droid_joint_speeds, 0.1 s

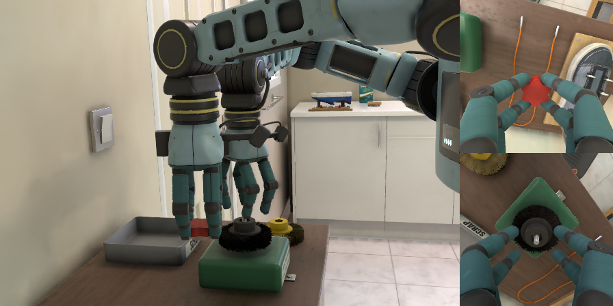R joints 115 27 -110 96 -69 79 126, 468 -76 133, 0 0 -100, -47 88 0, 44, tips 19 -30 131, 19 30 131, -19 30 131, -19 -30 131. L joints 124 22 -125 76 -54 80 125, 546 138 176, 0 -1 -100, 10 100 -1, 14, tips 19 14 130, 19 -17 130, -19 -14 130, -19 14 131. Torso joints 763. Base. Camera 546 754 394, -6 -98 -20, -100 7 -4

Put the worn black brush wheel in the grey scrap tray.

[-0.09, -0.02, -0.06, 0.02, -0.09, -0.10, 0.04, 0.60, 0.000, 0.000, 0.000, 0.000, 0.000, 0.000, 0.000, 0.000, 0.000, 0.000, 0.000, 0.000, -0.01, 0.02, 0.02, 0.01, -0.02, 0.01, 0.00, 1.00, 0.000, 0.000, 0.000, 0.000, 0.000, 0.000, 0.000, 0.000, 0.000, 0.000, 0.000, 0.000, 0.000, 0.000, 0.000, 0.00]
